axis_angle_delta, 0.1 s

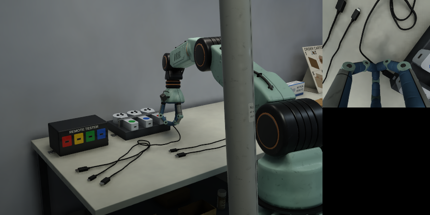R 595 -153 50, -19 13 -97, 98 -1 -19, 0, tips 0 -5 132, 7 3 133, -6 2 133. Base. Camera -467 661 525, 78 -56 -29, -58 -82 1

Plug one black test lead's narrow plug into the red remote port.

position: 0.6 0.0 0.1; rotation: 0.77 0.15 0.61 0.9; gripper: 3.1; thumb: 0.0 2.2 -2.2; index: -3.1 -1.6 -3.9; middle: 3.0 -1.6 -3.8
base: 0.0 0.0 0.0
